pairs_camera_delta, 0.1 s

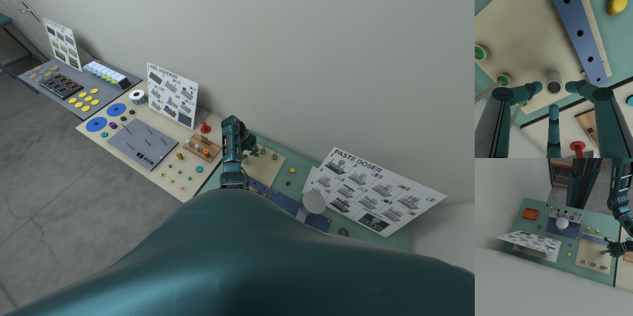R 44 -25 868, 1 49 87, -100 -2 2, 44, tips 0 -30 152, 26 15 152, -26 15 153. Base. Camera 842, 0 -49 -87

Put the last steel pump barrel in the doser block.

position x=+1 y=+3 z=+4 grip=-1 thumb thumb_x=+0 thumb_y=+0 thumb_z=+0 index index_x=+0 index_y=+0 index_z=+0 middle middle_x=+0 middle_y=+0 middle_z=+0 | base forward=+0 left=+0 turn_left=+0.0
